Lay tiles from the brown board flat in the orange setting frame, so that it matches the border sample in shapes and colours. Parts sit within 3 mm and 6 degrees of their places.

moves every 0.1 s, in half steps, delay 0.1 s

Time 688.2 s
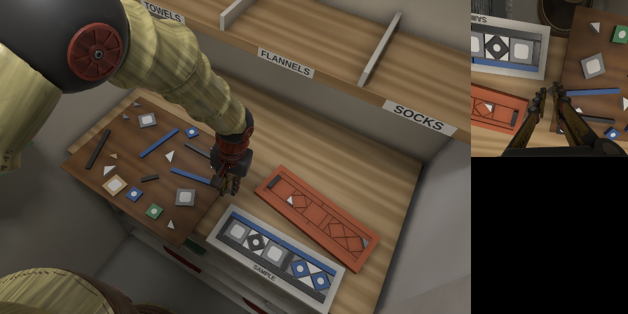C556 R512695356499600500404499530014e469542308

R623498492500476497500
R623498492500474497500
R623498492500474497500
R620500492500476497500
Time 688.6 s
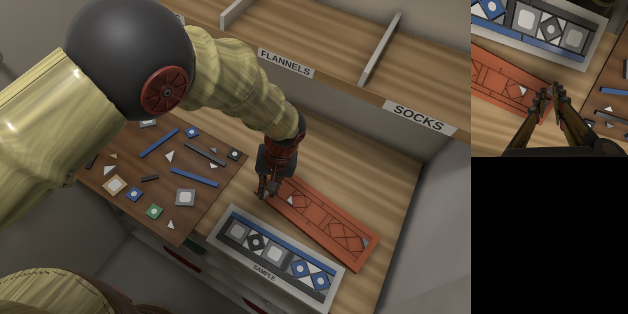C556 R538695354499600500401499512014e483550306

R614500494500478497500
R597504496500480497500
R577506496500484497500
R547506498500490497500
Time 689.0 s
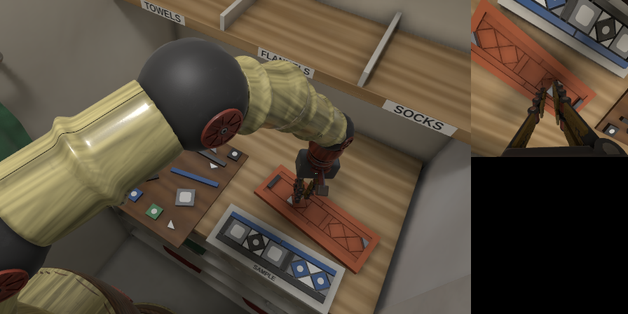C556 R560696353499600500400499497014e494559305

R522504498500494497500
R506500501
R500500500
hold
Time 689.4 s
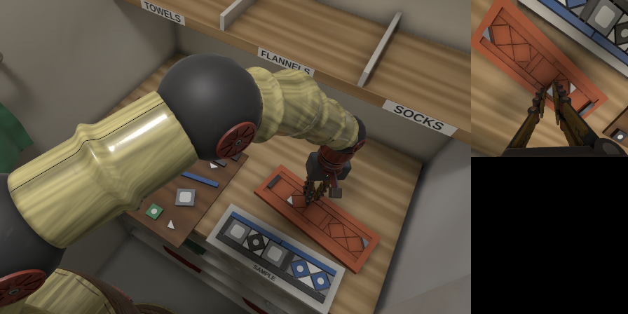C556 R563697353500600500400500495014e496561305

hold
hold
R496496498
hold
hold
